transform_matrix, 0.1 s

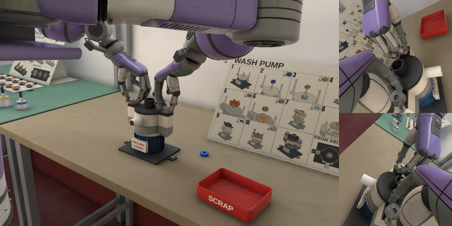R 468 -61 156, 0 0 -100, 16 99 0, 17, tips 16 30 124, 24 62 125, 6 63 125, -10 41 57. L 468 63 156, -1 1 -100, -46 89 1, 18, tips 15 -30 124, 24 -62 125, 6 -64 125, -10 -42 56. Base. Camera -167 -525 416, 77 55 -33, 59 -81 3
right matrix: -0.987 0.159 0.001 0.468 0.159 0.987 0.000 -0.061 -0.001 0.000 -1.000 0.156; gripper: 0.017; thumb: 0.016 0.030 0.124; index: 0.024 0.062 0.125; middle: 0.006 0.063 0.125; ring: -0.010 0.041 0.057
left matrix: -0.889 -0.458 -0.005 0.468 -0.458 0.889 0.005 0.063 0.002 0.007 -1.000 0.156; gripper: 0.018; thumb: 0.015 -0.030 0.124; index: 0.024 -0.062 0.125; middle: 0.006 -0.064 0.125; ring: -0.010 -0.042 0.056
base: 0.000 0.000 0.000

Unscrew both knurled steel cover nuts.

right matrix: -0.981 -0.193 0.001 0.469 -0.193 0.981 0.000 -0.060 -0.001 -0.001 -1.000 0.157; gripper: 0.002; thumb: 0.015 0.041 0.120; index: 0.023 0.057 0.123; middle: 0.006 0.057 0.123; ring: -0.010 0.042 0.056
left matrix: -0.682 -0.732 -0.007 0.468 -0.732 0.682 0.003 0.064 0.002 0.007 -1.000 0.155; gripper: 0.003; thumb: 0.016 -0.043 0.121; index: 0.023 -0.056 0.123; middle: 0.006 -0.057 0.123
